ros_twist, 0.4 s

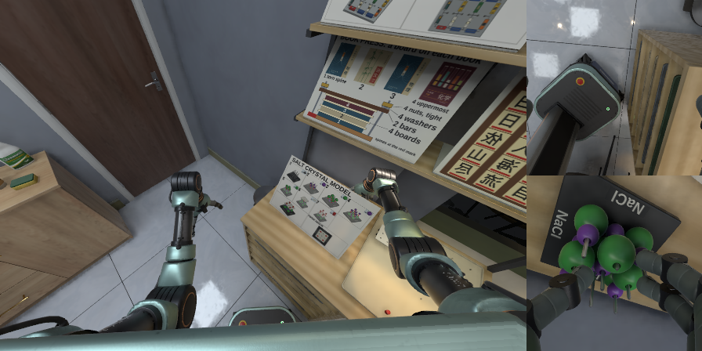R 600 -482 889, 26 -7 -96, 25 97 0, 33, tips 0 -25 146, 12 25 147, -12 26 147. L 475 213 966, 0 0 -100, 73 -68 0, 126, tips 0 75 145, 12 -74 147, -12 -74 147. Base. Camera 132 -5 1619, 65 -3 -76, -4 -100 0

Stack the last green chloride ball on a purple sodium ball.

right_twist: {linear: {x: -0.002, y: -0.003, z: 0.011}, angular: {x: 0.00, y: 0.00, z: 0.00}}
right_gripper: {position: 0.038}
right_thumb: {thumb_x: 0.000, thumb_y: -0.004, thumb_z: 0.000}
right_index: {index_x: 0.000, index_y: 0.000, index_z: 0.000}
right_middle: {middle_x: 0.000, middle_y: 0.000, middle_z: 0.000}
left_twist: {linear: {x: 0.000, y: 0.000, z: 0.000}, angular: {x: 0.00, y: 0.00, z: 0.00}}
left_gripper: {position: 0.126}
left_thumb: {thumb_x: 0.000, thumb_y: 0.000, thumb_z: 0.000}
left_index: {index_x: 0.000, index_y: 0.000, index_z: 0.000}
left_middle: {middle_x: 0.000, middle_y: 0.000, middle_z: 0.000}
cmd_vel: {linear: {x: 0.000, y: 0.000}, angular: {z: 0.000}}
